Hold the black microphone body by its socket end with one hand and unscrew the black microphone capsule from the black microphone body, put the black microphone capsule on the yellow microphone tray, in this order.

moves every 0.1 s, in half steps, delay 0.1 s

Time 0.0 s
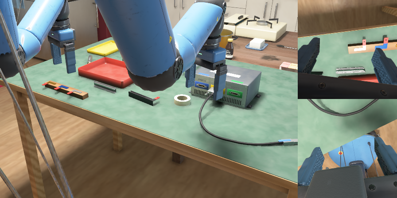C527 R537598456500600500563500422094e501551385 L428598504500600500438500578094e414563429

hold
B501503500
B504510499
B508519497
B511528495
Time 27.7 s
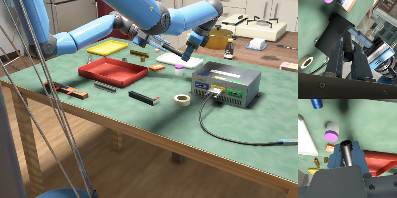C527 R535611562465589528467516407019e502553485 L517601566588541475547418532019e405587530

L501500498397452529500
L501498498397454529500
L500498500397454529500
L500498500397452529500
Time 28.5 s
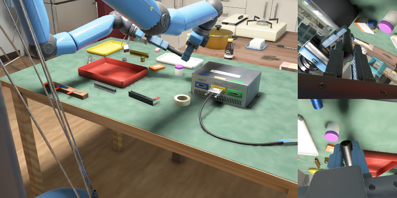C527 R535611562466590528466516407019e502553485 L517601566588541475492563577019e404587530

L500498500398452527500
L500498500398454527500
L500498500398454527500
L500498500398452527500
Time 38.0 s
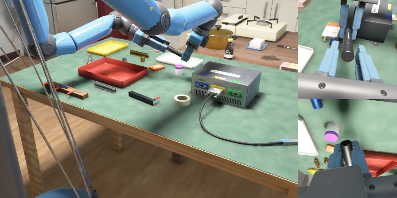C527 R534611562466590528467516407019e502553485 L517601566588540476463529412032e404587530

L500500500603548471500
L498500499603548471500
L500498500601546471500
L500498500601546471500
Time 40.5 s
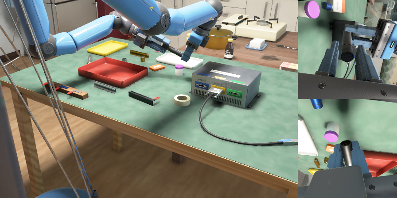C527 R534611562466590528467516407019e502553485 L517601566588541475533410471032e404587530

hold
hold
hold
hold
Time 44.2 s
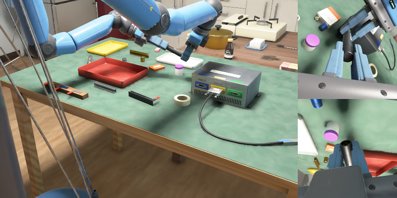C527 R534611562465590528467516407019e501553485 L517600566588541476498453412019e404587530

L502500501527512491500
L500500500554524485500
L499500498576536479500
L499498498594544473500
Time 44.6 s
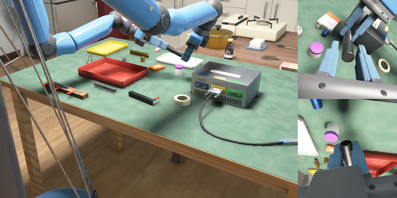C527 R535611562466590528467516407019e502553485 L517601566588541476483481403032e404587530

L500500500601546471500
L500500500603548471500
L500498500600548473500
L500498500600546473500
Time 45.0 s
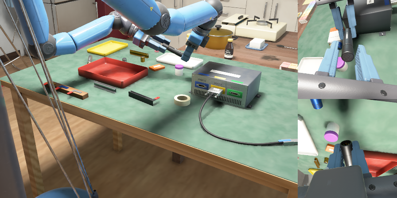C527 R534611562466590528467516407019e502553485 L517601566588540476455556430032e404587530

L498500499603546471500
L499500498603548471500
L500500500601548471500
L500500500601548471500
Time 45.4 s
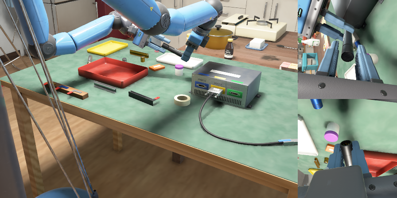C527 R534611562466590528467516407019e502553485 L517601566588540475460591508032e404587530

L500498500603546471500
L500498500603546471500
L498500499600548473500
L498500499600548473500
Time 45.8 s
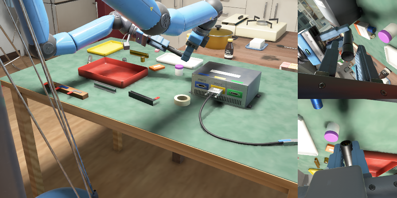C527 R534611562466590528467516407019e502553485 L517601566588540475495560580032e404587530

L500498500603546471500
L500498500603546471500
L500500500603546471500
L500500500601546471500
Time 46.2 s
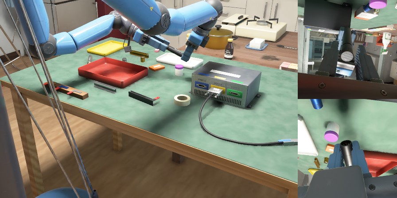C527 R534611562466590528467516407019e502553485 L517600566588541475534484593032e404587530

L499500498601548471500
L498500499603548471500
L500500500603546471500
L500498500598544472500
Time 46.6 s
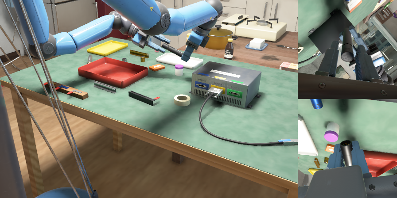C527 R534611562466590528467516407019e502553485 L517601566588541475547420537032e404587530

L500498500585538477500
L500500500565530482500
L500500500536518491500
L500500500511506497500
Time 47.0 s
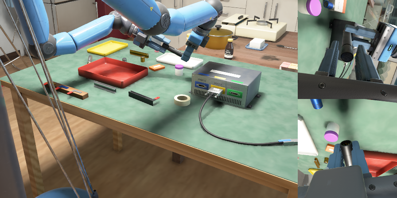C527 R534611562466590528467516407019e502553485 L517601566588541475535410475032e404587530

hold
hold
L499498498500500500468
hold
hold
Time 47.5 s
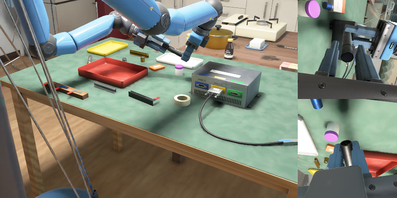C527 R534611562466590528467516407019e502553485 L517601566588541475534410473032e404587530

hold
hold
hold
L500498500496498501500
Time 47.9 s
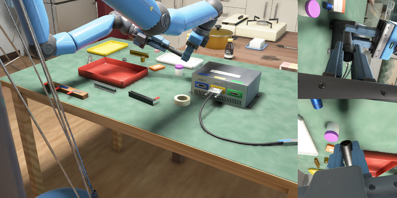C527 R535611562465590528467516407019e502553485 L517601566588541475534410473019e404587530

L500498500473488507500
L500500500448476515500
L500500500424464521500
L500500500406456525500
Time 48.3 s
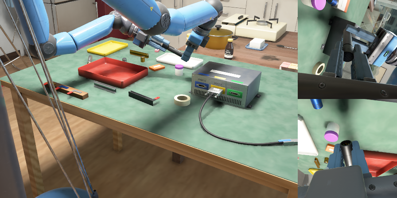C527 R535611562465590528467516407019e502553485 L517601566588541475543410503019e404587530

L500498500400454527500
L498498499397454529500
L500498500397454529500
L500498500397454529500
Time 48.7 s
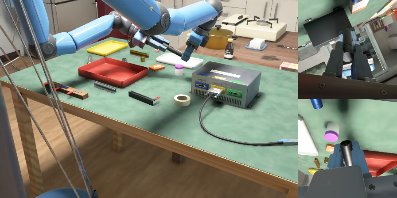C527 R534611562466590528466516407019e502553485 L517601566588541475544452576019e404587530

L500498500397454529500
L501498498397454529500
L499498498397454529500
L499498498398454527500
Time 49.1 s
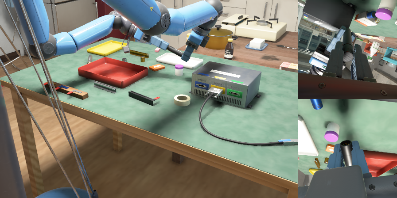C527 R535611562466590528466516407019e502553485 L517601566588541475512530595019e405587530

L500498500398454527500
L500498500398454527500
L500498500398452527500
L500498500398452527500
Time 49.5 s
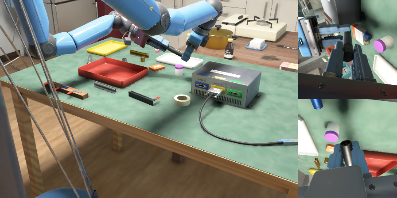C527 R535611562466590528466516407019e502553485 L517601566588541475472586543019e404587530

L500498500398454527500
L500498500398454527500
L500498500398452527500
L498498499398452527500
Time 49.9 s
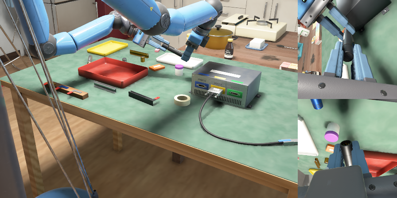C527 R535611562466590528466516407019e502553485 L517601566588541475452578460019e404587530

L498498499398452527500
L498498499398452527500
L496498501398452527500
L495496503402454528500
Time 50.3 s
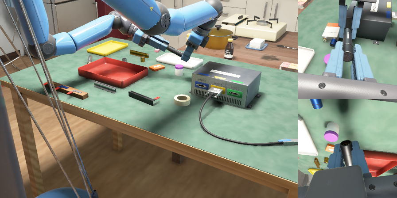C527 R534611562465590528467516407019e502553485 L517600566588540476472503404019e404587530

L496496501415462523500
L496498501435470518500
L496500499464482511500
L498498499
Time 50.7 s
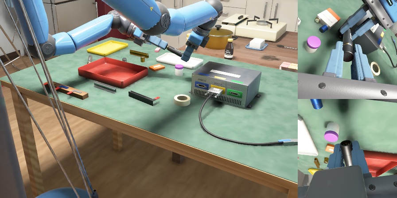C527 R534611562465590528467516407019e502553485 L516600567588541476496455411019e404587530

hold
hold
R506510491499492496500 L477490508
R509522482497480489500 L453482521499500502500
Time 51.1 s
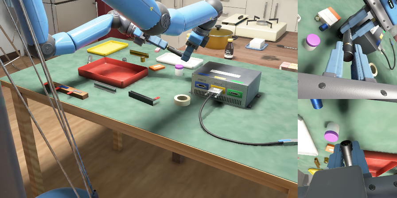C527 R535612561466590527469516406019e502553485 L514599567588541476497454411019e403587529

R485526477493464480500 L438488539501500511500
R457528476491450471500 L430500560505500520500
R441530474490442466500 L430512577507498527500
R439530473488440466500 L434520586506498531500
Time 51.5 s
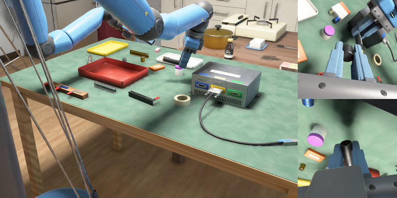C527 R530618556476596514501514401019e497557485 L501598577584550478502456410019e402587530

R446532477490444468500 L437524589505498535500
R454536479491452473500 L437524589507498535500
R467544485493466480500 L437522589509496536500
R481548493497480489500 L436522586508496533500
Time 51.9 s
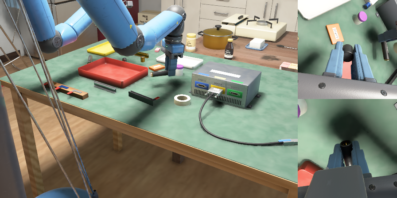C527 R518625552496600501541502409019e483568482 L487603597569570482514462408019e406585540

R491542495499492496500 L435522588508498533500
R496532499 L435522588507498535500
R500518500 L435520588507498535500
R500504500 L433520588510498534500
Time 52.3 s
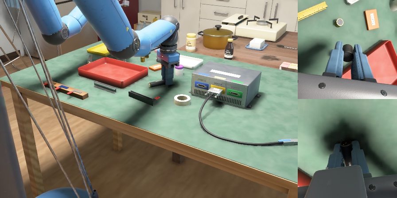C527 R517634551500600500546500411019e480570480 L473608616550586487524472407019e410581553

L433520590510498534500
L433518588508496533500
L433516588508496533500
L436516586508498533500
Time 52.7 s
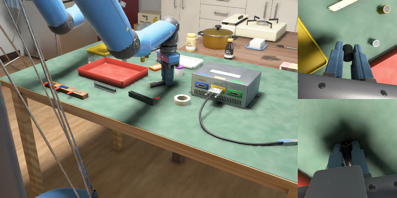C527 R517634551500600500546500411019e480570480 L458613636528596493532484407019e413575566

L442514580508498531500
L446512571507498527500
L453510560506498522500
L462508548506500518500
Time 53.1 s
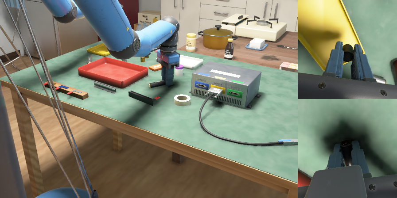C527 R517634551500600500546500411019e480570480 L445616652507600498536495407019e415566577

L480504528505500512500
hold
L500498500
hold
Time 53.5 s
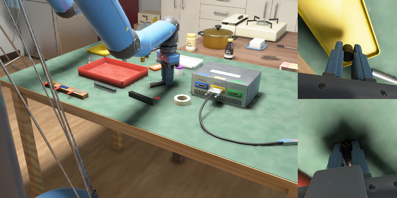C527 R517634551500600500546500411019e480570480 L442617657500600500536500407019e416562582

hold
hold
R500500500500500500521 L500530500
L500558500
L501560498
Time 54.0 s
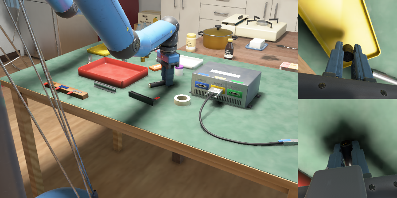C527 R517634551500600500546500411019e480570480 L442620657500600500536500407019e416562582

L500550500
L500538500
L500526500
L500514500
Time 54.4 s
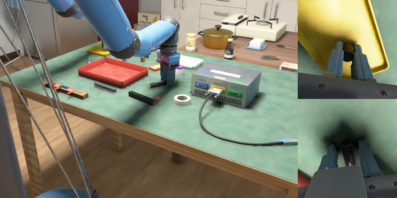C527 R517634551500600500546500411040e480570480 L442631657500600500536500407019e416562582

hold
hold
hold
hold
R500474500 L499502498500500500521
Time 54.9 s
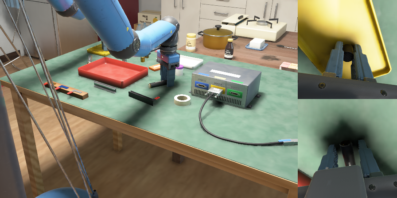C527 R517634551500600500546500411040e480570480 L442633657500600501536501407019e416561583

R500450500
R500438500
R498434499
R500436500
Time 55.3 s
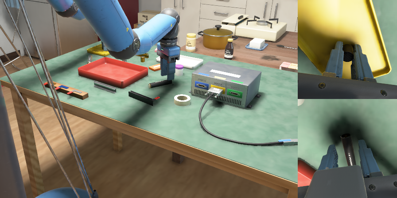C527 R517625551500600500546500411040e480570480 L442633657500600501536501407020e416562582

R500442500
R500448500
R500458500
R500476500 L500498500
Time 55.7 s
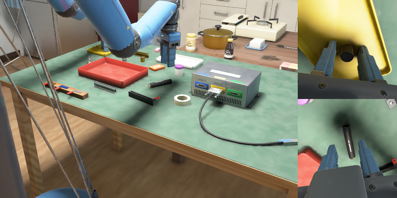C527 R517612551500600500546500411040e480569481 L442633657500600500536501407040e416562582

hold
hold
hold
L500478500
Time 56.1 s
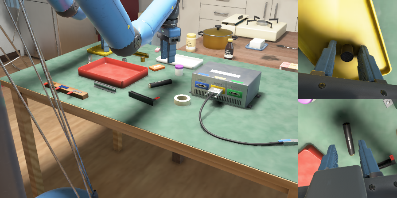C527 R517609551500600500546500411040e481568482 L442633657500600500536501407040e416562582

L500454500
L500434500
L500426500
L500426500
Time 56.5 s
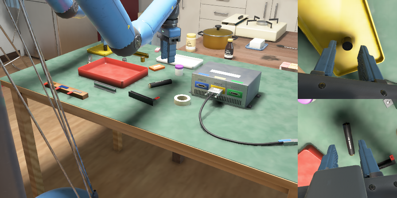C527 R517609551500600500546500411040e481568482 L442622657500600501536501407040e415563581

L501432498
L500440500
L500452500
L498472499
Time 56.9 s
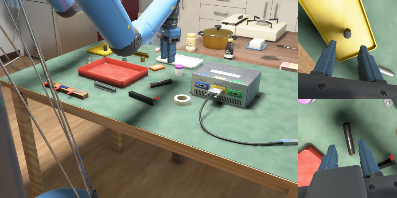C527 R517609551500600500546500411040e481568482 L442608657500600501536501407040e416562582

hold
hold
hold
hold
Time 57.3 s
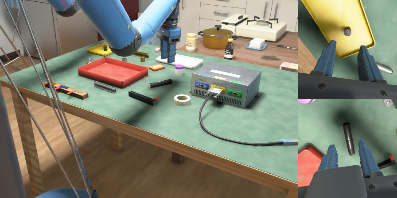C527 R517609551500600500546500411040e481568482 L442606657500600501536501407040e416561583

hold
hold
hold
hold
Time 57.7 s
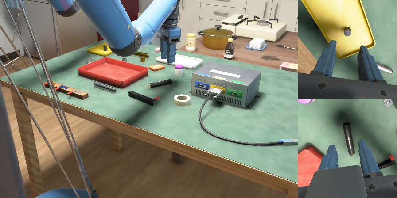C527 R517609551500600500546500411040e481568482 L442606657500600501536501407040e416561583

hold
